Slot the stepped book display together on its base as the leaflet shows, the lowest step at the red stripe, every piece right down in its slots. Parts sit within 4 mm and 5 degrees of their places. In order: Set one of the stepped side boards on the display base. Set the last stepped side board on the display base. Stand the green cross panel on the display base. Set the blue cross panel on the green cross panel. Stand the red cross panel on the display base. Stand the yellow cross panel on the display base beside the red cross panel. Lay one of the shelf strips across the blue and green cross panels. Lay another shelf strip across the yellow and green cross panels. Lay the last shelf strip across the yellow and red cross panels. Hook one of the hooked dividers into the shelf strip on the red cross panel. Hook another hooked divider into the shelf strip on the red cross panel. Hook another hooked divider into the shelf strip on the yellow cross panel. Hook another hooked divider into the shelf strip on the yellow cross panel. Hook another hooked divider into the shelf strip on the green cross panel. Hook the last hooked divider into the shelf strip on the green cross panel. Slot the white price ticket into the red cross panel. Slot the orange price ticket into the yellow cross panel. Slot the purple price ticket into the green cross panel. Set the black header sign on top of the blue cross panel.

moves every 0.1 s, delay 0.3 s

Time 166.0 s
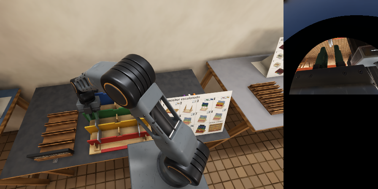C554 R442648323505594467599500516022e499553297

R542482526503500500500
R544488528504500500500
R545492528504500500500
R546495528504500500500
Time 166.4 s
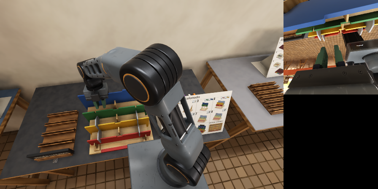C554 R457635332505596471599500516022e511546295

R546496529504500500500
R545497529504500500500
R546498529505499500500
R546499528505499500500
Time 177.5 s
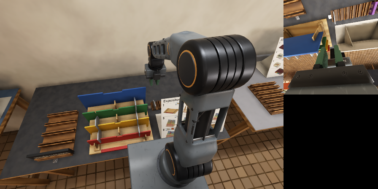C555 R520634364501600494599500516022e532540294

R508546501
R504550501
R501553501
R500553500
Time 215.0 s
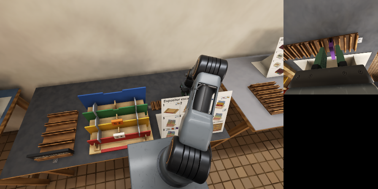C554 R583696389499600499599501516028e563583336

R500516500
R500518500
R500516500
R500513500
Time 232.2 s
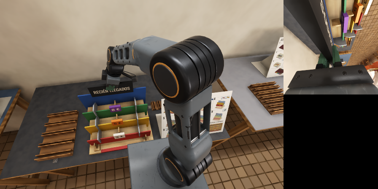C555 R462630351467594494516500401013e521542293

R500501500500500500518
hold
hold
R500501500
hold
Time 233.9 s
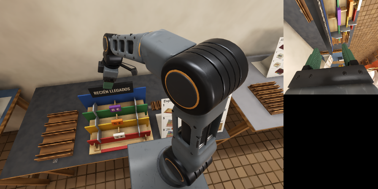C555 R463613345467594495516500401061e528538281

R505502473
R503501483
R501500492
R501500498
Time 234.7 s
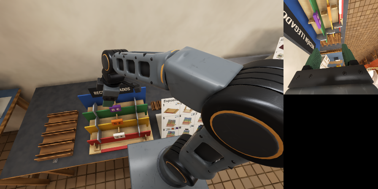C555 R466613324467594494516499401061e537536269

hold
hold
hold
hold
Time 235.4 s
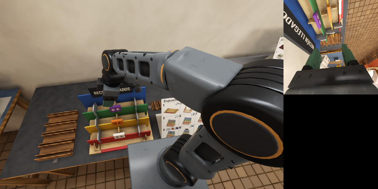C554 R466613324467594494516499401061e537536269

done
